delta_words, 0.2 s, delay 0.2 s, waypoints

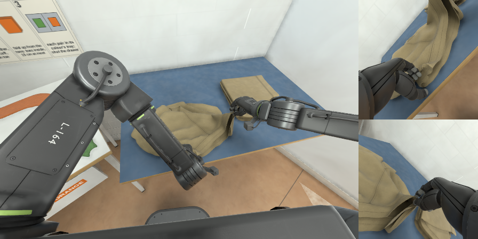R 219 425 354, -7 97 24, -29 -25 92, 0, tips 13 40 103, 18 50 105, 3 41 106, -11 39 102, -23 40 92. L 30 544 216, 0 100 4, 9 4 -100, 34, tips 13 -16 104, 18 -62 105, 4 -63 105, -11 -63 102, -23 -64 92. Base. Head -5 52. Camera 567, 0 79 61, 100 0 0

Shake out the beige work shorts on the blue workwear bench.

R right 0 open 1t506537471i499476488m501487491r500500500l500500500 L left 2 down 2 away 9 tipaway 0 close 1t500500500i500500500m500500500r500500500l500499500
